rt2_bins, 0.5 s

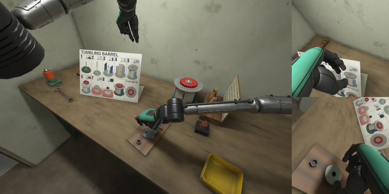R 413 -4 44, 1 -1 -100, 63 77 0, 30, tips 15 16 108, 16 79 108, 6 44 74, -10 40 66, -22 39 60. L 694 49 368, 14 -21 -97, -89 -46 -3, 18, tips 15 -30 125, 24 -63 125, 6 -63 126, -10 -41 66, -21 -39 59. Base. Head 0 36. Camera 125 0 496, 76 0 -65, 0 -100 0

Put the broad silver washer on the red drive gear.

0 128 127 106 130 130 126 175 128 128 128 128 128 128 128 128 128 128 128 128 128 128 128 128 128 128 128 128 128 207 128 128 128 128 128 128 128 128 128 128 128 128 128 128 128 128 128 128 128 128
